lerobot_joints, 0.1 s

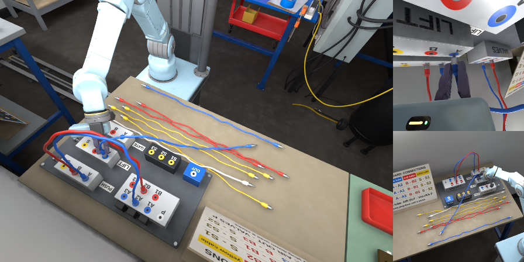R joints -13 29 -6 99 45 31 -81, 657 158 88, 50 40 -77, -63 78 0, 12. Torso joints 413. Camera 832 500 665, -54 -17 -82, -43 90 9
{"j1.pos": -13.2, "j2.pos": 28.6, "j3.pos": -5.6, "j4.pos": 98.9, "j5.pos": 45.1, "j6.pos": 30.7, "j7.pos": -80.5, "grip.pos": 16, "t1.pos": 413.1}

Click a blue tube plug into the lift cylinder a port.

{"j1.pos": -12.2, "j2.pos": 29.5, "j3.pos": -4.3, "j4.pos": 99.5, "j5.pos": 46.7, "j6.pos": 29.6, "j7.pos": -81.9, "grip.pos": 10, "t1.pos": 412.9}
